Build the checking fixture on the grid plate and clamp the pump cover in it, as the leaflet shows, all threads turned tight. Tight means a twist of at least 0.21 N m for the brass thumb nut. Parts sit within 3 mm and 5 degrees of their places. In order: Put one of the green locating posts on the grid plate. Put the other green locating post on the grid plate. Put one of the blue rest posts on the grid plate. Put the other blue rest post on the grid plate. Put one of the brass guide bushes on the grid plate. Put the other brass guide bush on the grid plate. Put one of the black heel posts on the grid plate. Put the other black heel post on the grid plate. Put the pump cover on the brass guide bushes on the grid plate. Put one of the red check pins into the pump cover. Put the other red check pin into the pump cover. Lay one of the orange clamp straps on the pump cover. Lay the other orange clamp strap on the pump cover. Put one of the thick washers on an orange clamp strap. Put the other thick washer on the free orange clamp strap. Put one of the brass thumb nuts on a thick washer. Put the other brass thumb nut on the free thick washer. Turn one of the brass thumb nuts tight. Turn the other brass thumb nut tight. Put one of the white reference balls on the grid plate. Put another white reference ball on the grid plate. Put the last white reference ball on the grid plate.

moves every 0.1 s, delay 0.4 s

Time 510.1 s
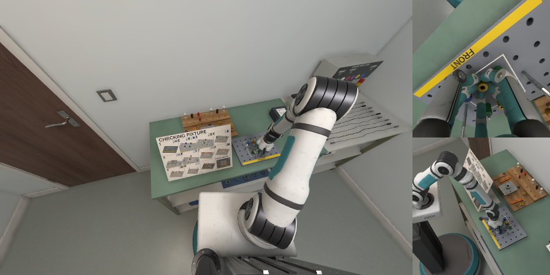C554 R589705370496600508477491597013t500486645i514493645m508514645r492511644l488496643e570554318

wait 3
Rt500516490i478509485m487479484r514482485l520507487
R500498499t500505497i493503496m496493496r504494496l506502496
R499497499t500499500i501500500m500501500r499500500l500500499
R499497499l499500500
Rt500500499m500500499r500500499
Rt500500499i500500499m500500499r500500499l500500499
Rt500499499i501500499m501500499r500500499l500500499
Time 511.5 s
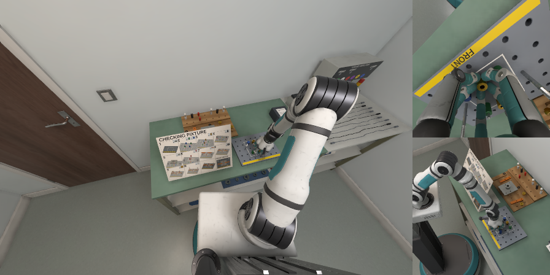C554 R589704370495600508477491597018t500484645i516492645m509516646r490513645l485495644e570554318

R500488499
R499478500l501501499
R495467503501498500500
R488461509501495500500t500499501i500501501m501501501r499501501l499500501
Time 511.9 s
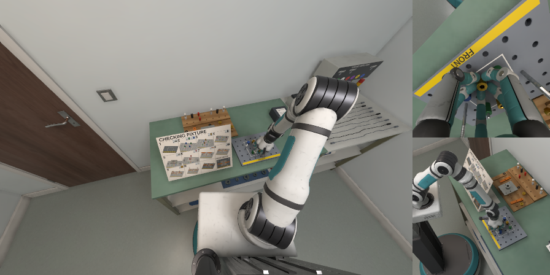C554 R589704370495600508477491597019t500483644i516492644m510516645r490514644l485495643e570554318

R477465519501493500500t500498502i502501502m502501501r498502502l497499503
R467474528502493500500t500497502r498503502l496499503
R461483532502492500500i502501501m502501501l497499502
R459489533502491500500r499502501l498499501
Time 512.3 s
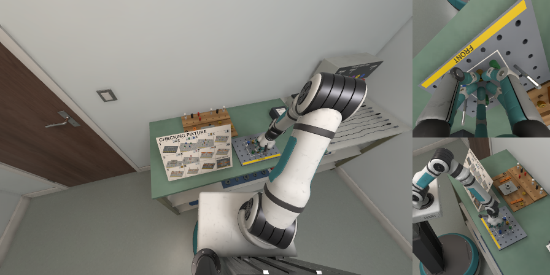C554 R588695371495600509476490597019t500483644i517492645m510516645r490513644l485495643e568549313

R458493533503490500500l498499501
R458496532503489500500
R458498532503488499500
R458500533504487499500
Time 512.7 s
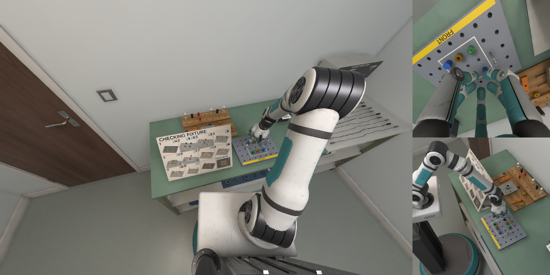C554 R575683382495599510465488593024t500480646i519493646m511517646r489516646l482494646e559545311

R457501532504485499500i501500500
R457502530504484499500
R457502529505483499500
R457501529505483499500
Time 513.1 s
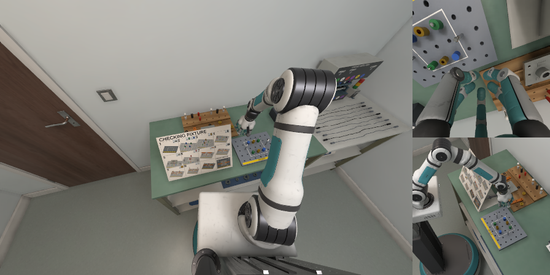C554 R559682395494599513452486587025t500479647i519493646m512517647r488517647l481494646e551548317

R456501528505483499500
R456502527505483498500
R455502526506483498500
R454501526505484498500
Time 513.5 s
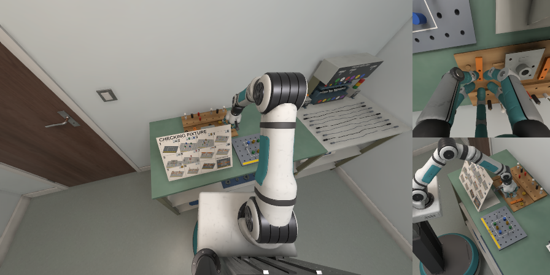C554 R538683411493598517431483570025t500479647i520493646m512517647r488517647l480494646e543554323

R454501526505486498500
R454501526505488498500
R455501525504489498500
R454500526503490499500
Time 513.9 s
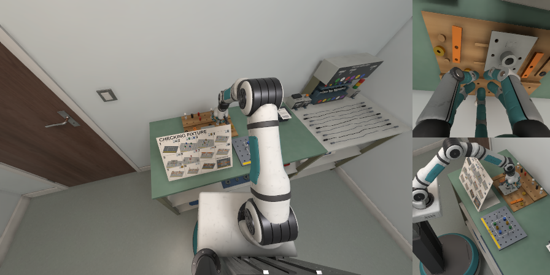C554 R518684424491597522415481549025t500479647i520493646m512517647r488517647l480494646e535561329

R454501526503491499500
R456502525503492499500
R462503521503493499500
R467503519503495499500
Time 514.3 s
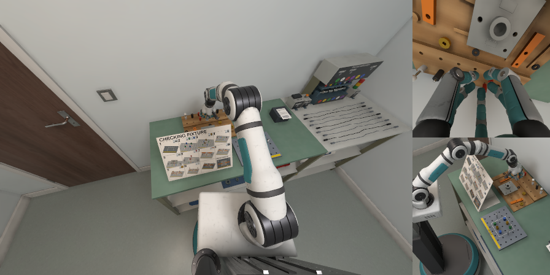C554 R500685434490596525407482532025t500479647i520493646m512517647r488517647l480494646e525572334

R475505514502496500500
R483508509501497500500
R492505505
R498502501
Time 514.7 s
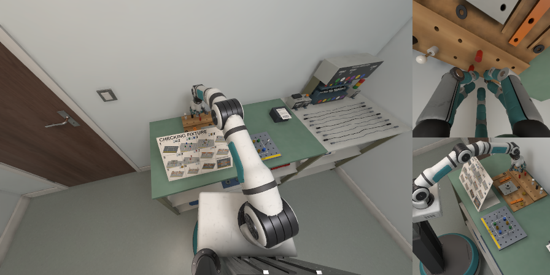C554 R478686447489596527403484518025t500479647i520493646m512517647r488517647l480494646e517589339

hold
R501498498
hold
hold
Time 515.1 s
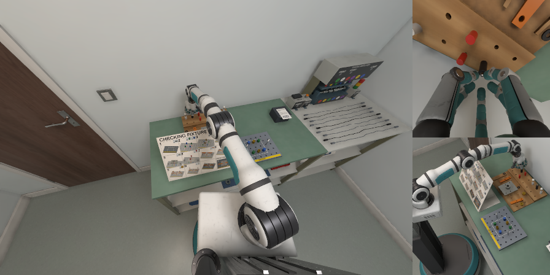C554 R470689452489595528402485513025t500479647i520493646m512517647r488517647l480494646e513605341

hold
R502498498
hold
hold
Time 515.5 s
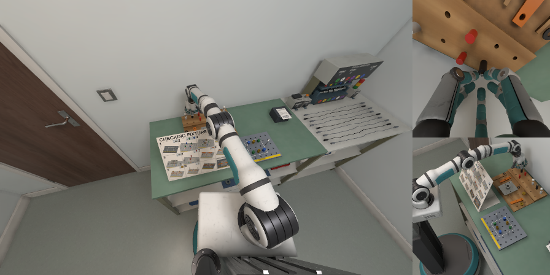C554 R470689452489595529402484513025t500479647i520493646m512517647r488517647l480494646e513605342

hold
R502507498t500498500i502500500m501501500r499502500l498499500
R502515498501500500500t500497500m502502500r498502500l497499500
R502518498
R501515498
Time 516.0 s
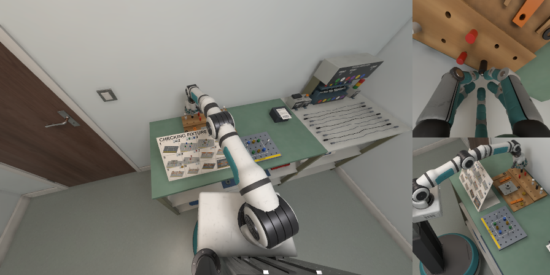C554 R470689452489595529402484513025t500479647i520493646m512517647r488517647l480494646e513605341

R501511499
R501507499
hold
R501500498
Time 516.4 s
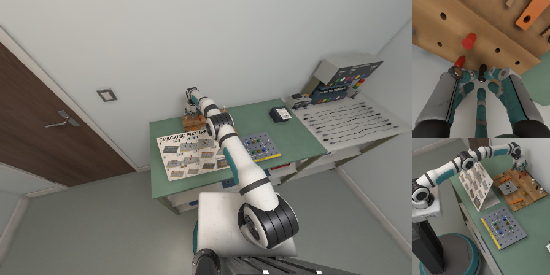C554 R470695452489595529402484513030t500477647i522493646m513518647r487518647l478493646e513608342

hold
hold
hold
Rt500502500i498500500m499498500r501499500l501501500
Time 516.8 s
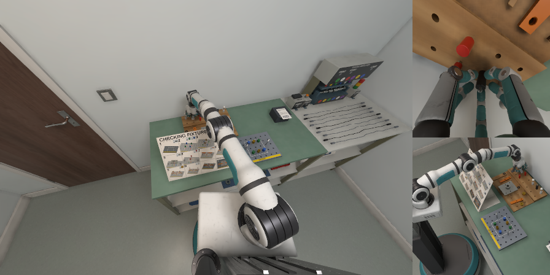C554 R470699452489595529402484513031t500476647i522493647m514519647r486519647l478493647e513611342

Rt500505500i495501500m497496500r503496500l505502500
Rt500505500m497496500
Rt500505500i495502500m497496500r503496500l505501500
Rt500501499i499501499m499499499r501499499l501500499
Rt500507497i490503495m494491495r506491495l510503495
Rt500516491i478507486m486481486r514481486l522507486
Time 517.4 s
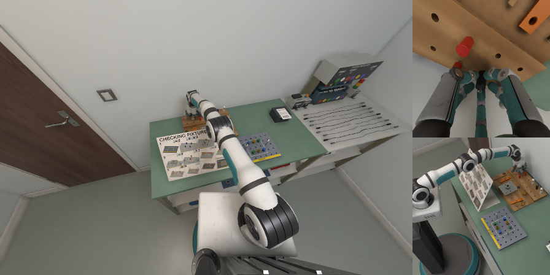C554 R470699452489595529402484513028t500478647i520493647m513518647r487518647l479493647e513611342

Rt500524485i468510476m480473476r520473476l532510476
R501496499t500524484i468511475m481474476r519474476l531510476
R501487499
R503478498i469510475
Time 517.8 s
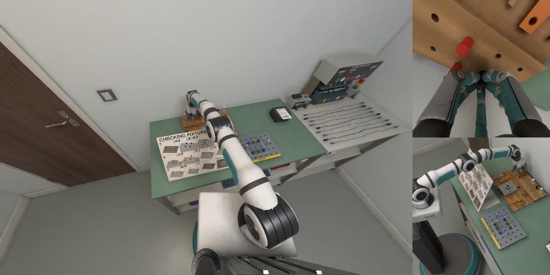C554 R470699452489595529402484513016t500484646i516495646m509513645r490513645l484495645e513611342

R509471492
R516470484499500500500
R523471479
R531478474
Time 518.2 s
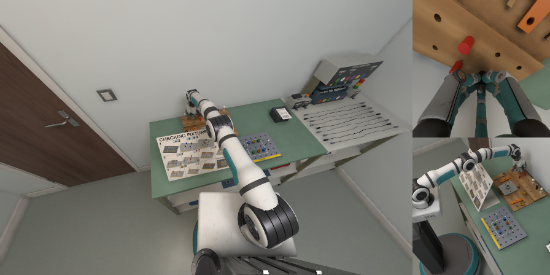C554 R470696452489595529402484513014t500485645i514496645m509512645r491512645l486495645e513610342

R538483470499501500500
R542488469
R545493470499501499500
R547496471498501499500
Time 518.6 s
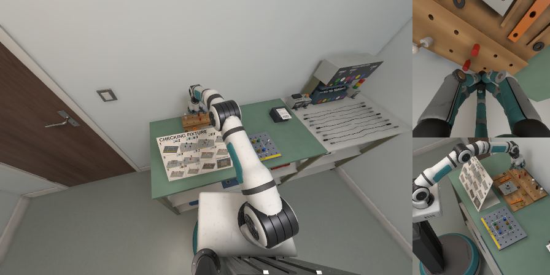C554 R476686447489595529402484513014t500485645i514496645m509512645r491512645l486495645e516589339

R548498474
R549500476498501499500
R550501477
R550501478498501499500
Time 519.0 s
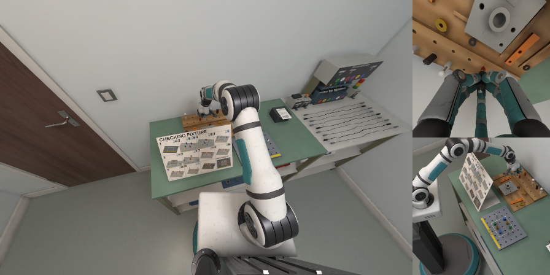C554 R496681433490595528402485515013t500485645i514496645m509512645r491512645l486495645e524569332

R550501478
R549501476498502500500
R548502472498502500500
R545502468498501499500
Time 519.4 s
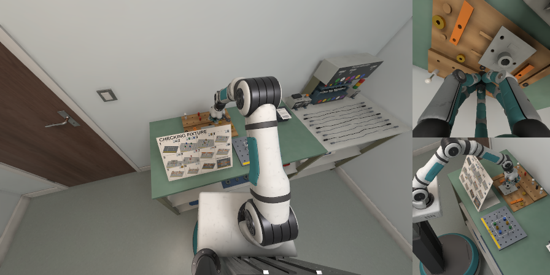C554 R517681422491596526402486516013t500485645i514496645m509512645r491512645l486495645e533559327

R540501464498501499500
R535501459499501499500
R530502454499501499500
R525502451
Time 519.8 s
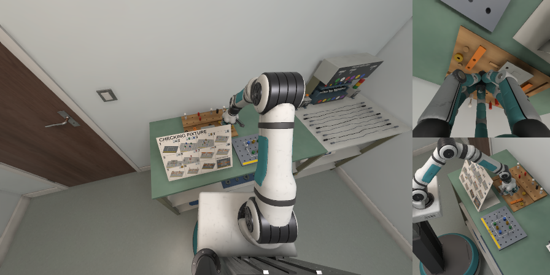C554 R535682413491597524403486518013t500485645i514496645m509512645r491512645l486495645e543553322

R520503451499501499500
R515505453
R510509459499501500500
R507517472
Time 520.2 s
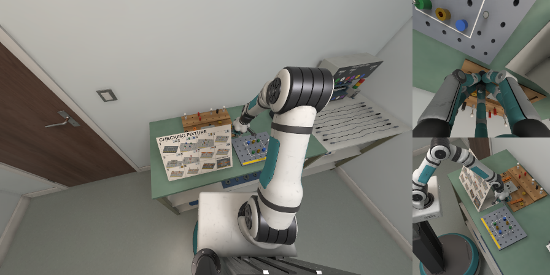C554 R552684393493597523403488520013t500485645i514496645m509512645r491512645l486495645e549546314

R504523485499500500500
R501522494
R500515498
R501506499
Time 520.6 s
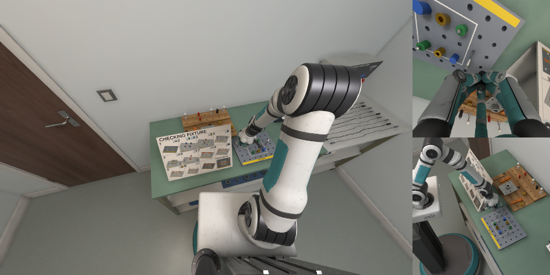C554 R557687375493597522403488522013t500485645i514496645m509512645r491512645l486495645e552540307

hold
hold
Rt500524483i468509475r518475477l530509477
hold
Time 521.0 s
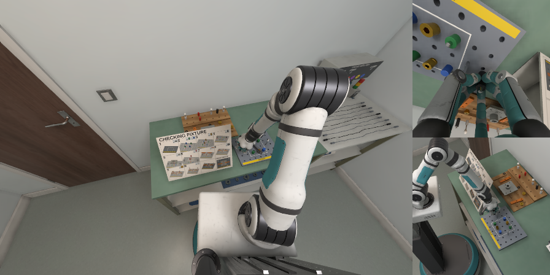C554 R558695372493598521403489522013t500485645i514496645m509512645r491512645l486495645e553544312

R500499499
R500500499
R500500500
R500499500
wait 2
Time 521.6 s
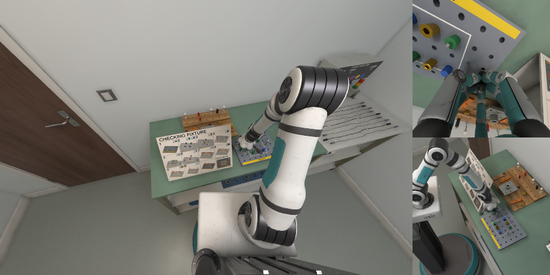C554 R558696372493598521403489522013t500485645i514495645m509512645r491512645l486495645e554545312

hold
R501501499500500499500
R501503499
R500504499501500499500
R500505499
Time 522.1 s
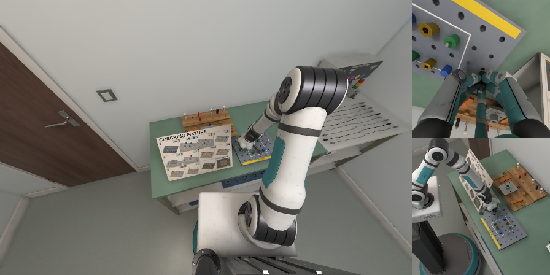C554 R558696372493598521403489522013t500485645i514495645m509512645r491512645l486495645e553545312

R500505498
R501505499
R501505499
R501504499
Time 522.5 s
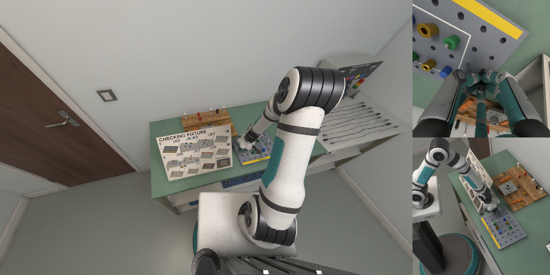C554 R558697372495597522403490522013t500485645i514495645m509512645r491512645l486495645e553545313

R500502499
hold
hold
R501500498t501521486i472508479m485477481r515478482l526507481
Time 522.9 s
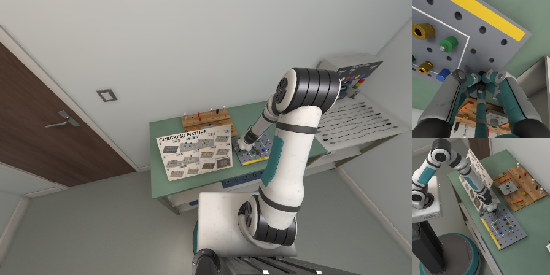C554 R558700372495597522403490522013t500485645i514495645m509512645r491512645l486495645e554547315

Rt500509495i487503493m493490494r507490494l512503494
Rt500499500i500500501m500500501r501500500l501500500
Ri501500500m500501500r500501500l499500500
Rm500500499
Rt500500499i500500499m500500499r500500499l500500499
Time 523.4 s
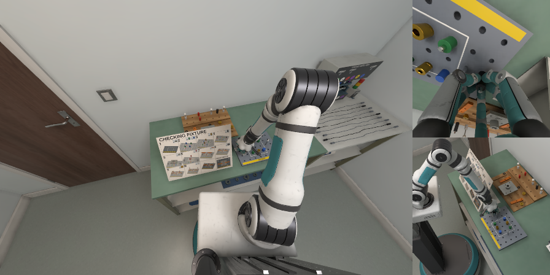C554 R558701372495597522403490522013t500485645i514495645m509512645r491512645l486495645e554547316

Rt500498499i502499499m501501499r499501499l499499499
Rt500496499i504498499m503503499r498502499l497499499
Rt500496500r498503499l497499499
Rt500498500i502499500m502502500r499502500l498499500
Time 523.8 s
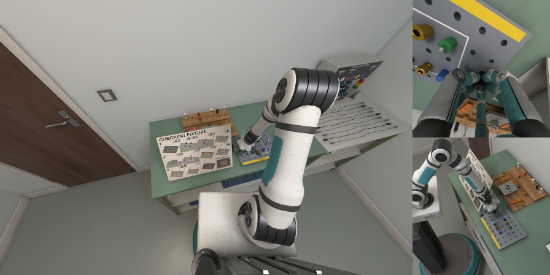C554 R558701372495597522403490522018t500483646i516495646m509514646r490514646l483495646e554547316

Rt500499501i502500501m501502501r499502501l499499501
Rt500498501i502500501m501502501l498499501
R500498500i502499501m501502501r499502501l498500501
R500491499t500498501i502499501m501502501l498500501
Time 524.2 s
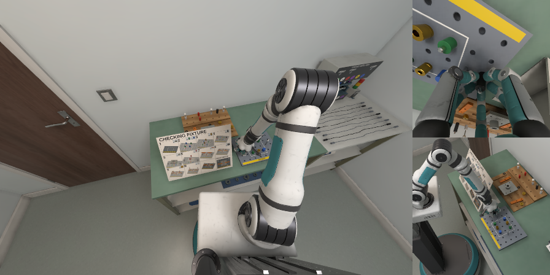C554 R558701372495597522403490522025t500479645i519494645m512516644r488516645l481494644e554548316

R501482499m501501501r499501501
R501472499r499501501
R500464501
R498469514500499500500
R495479529
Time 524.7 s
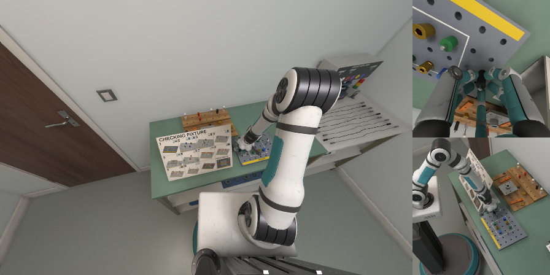C554 R558700372495597522403490522029t500477646i521493646m513518646r487518646l479493646e553547315

R491490541501498500500
R488496547502497499500
R486499549502497499500
R484500549502497499500
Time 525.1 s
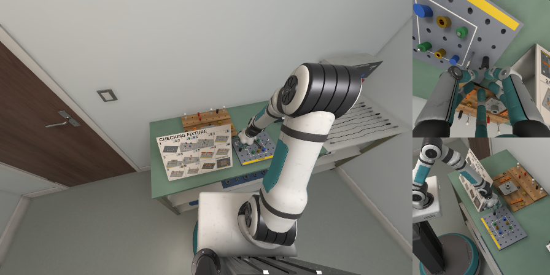C554 R557686377495597522403490521031t500477646i522493646m514519646r486519647l478493646e552540307

R482500547503497499500
R481500546503496499500
R480501546503496499500
R478501546503496499500
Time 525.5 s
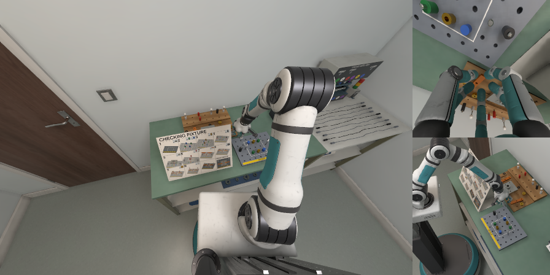C554 R552684397495597523402491517031t500477646i522493646m514519646r486519647l478493646e549546314

R478501546503496499500
R478501545503496499500
R478501545503497499500
R478500546503497499500
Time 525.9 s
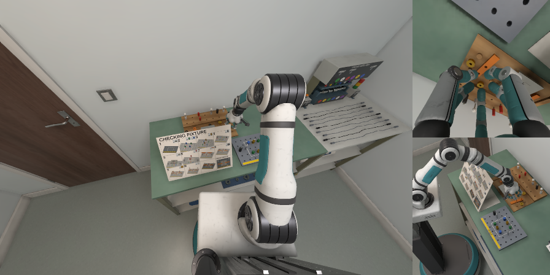C554 R543685418496596526401493511031t500477646i522493646m514519646r486519647l478493646e545555324

R479501546503497499500
R481501546503497499500
R484502541502497499500
R488503535
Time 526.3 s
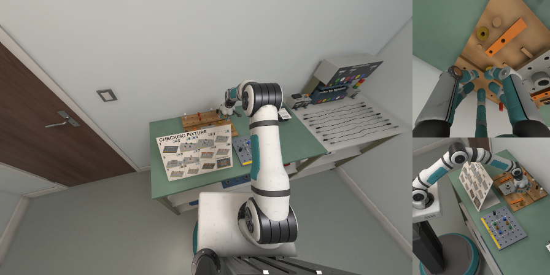C554 R534686436496596529400494506031t500477646i522493646m514519646r486519647l478493646e541568334

R491505528502499500500
R495507519502499500500
R497506510
hold
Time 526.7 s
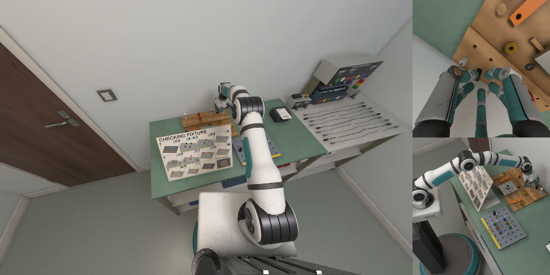C554 R525687458497595531400496501031t500477646i522493646m514519646r486519647l478493646e536587343

hold
hold
R501499499
hold
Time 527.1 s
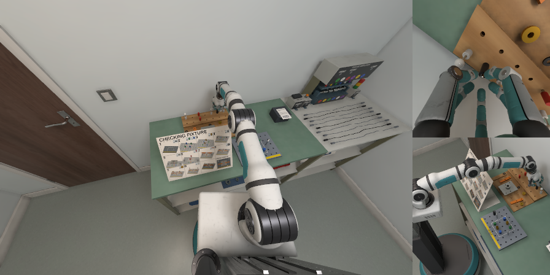C554 R522690465497595532400497500031t500477646i522493646m514519646r486519647l478493646e535605347

hold
hold
hold
R502498498
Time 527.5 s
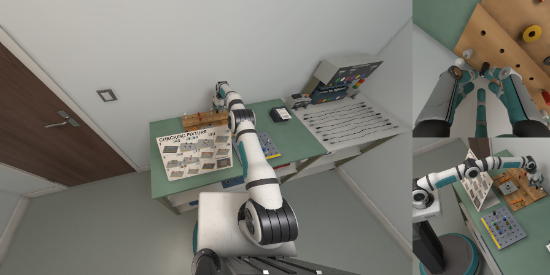C554 R522690466497595532400496500031t500477646i522493646m514519646r486519647l478493646e535605347

hold
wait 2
R501509498
R501519498501499500500
R501521498
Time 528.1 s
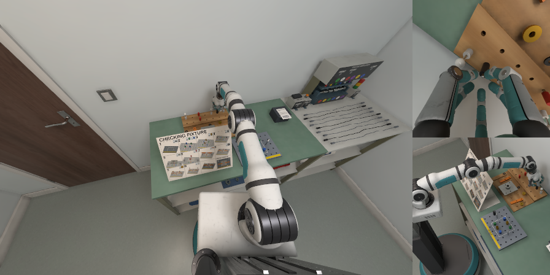C554 R523690466497595532400496500031t500477646i522493646m514519646r486519647l478493646e535605347

R501514498
R501506499
R501501499
hold
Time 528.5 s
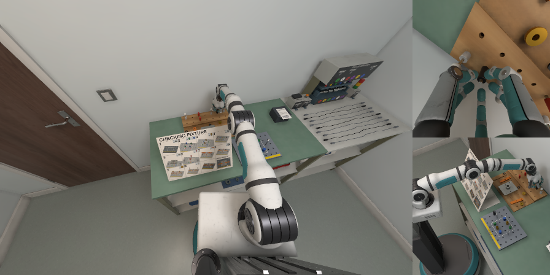C554 R523696466496594533400497499031t500477646i522493646m514519646r486519647l478493646e535608347

hold
Rt500502500i499500500m499499500r501498500l501500500
Rt500505500i496501500m497497500r503496500l504501500
Rm497496500r503496500
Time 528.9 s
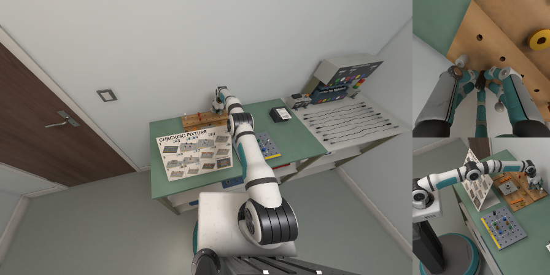C554 R523699466496594533400497499031t500477646i522493646m514519646r486519647l478493646e535611347

Rt500505500i496501500r503496500l504501500
Rt500504500i496502500m497496500r502496500l504501500
Rt500501500i500501500m500499500r501499500l501500500
Rt500507495i490503494m494491494r507491493l510503494
Rt500514491i482506488m489484488r512483487l519506488
R501497498t500515490i479506486m487483486r513481485l520507486
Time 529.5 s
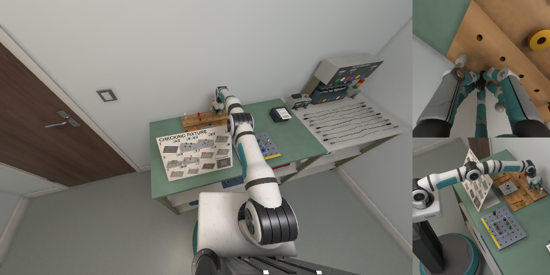C554 R523699466496594533400497499022t500482647i519494646m511516646r489515647l482494646e535611347

R501488498t500515491i479507487m487483486l520507487
R503479497500501500500t500515491i479507487m487482486r513481486
R513477489499504501500t500516490i478507485m486481485r514480484l521507486
R524480480499507501500t500515491i479507486m487482486r513481485l520507487
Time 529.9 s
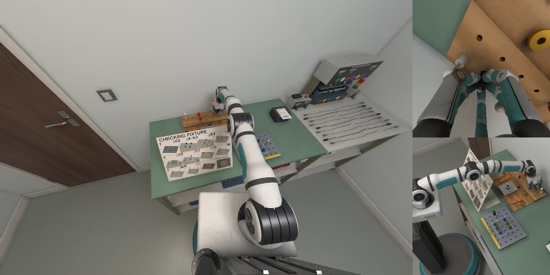C554 R523699466496594533400497499015t500484645i516495645m509512645r491513645l485495645e535611347

R533484472498509501500t500517490i478507485m486481485r513480484l521507486
R538489467497510501500t500519488i475508482m485479482r515478481l524508483
R541494465497511501500t500521486i472509478m483476478r517475477l527509479
R541495465498512501500t500522485i471509477m482475477r518474476l528510478
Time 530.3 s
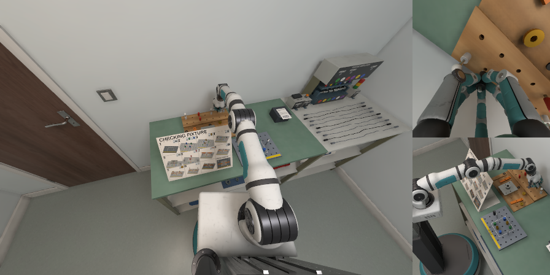C554 R525693464497595532400496501014t500485645i515495645m509512645r492512645l485495644e536602346

R541495465498513501500
R541495465497514501500
R541496465497514500500
R541496465497514500500
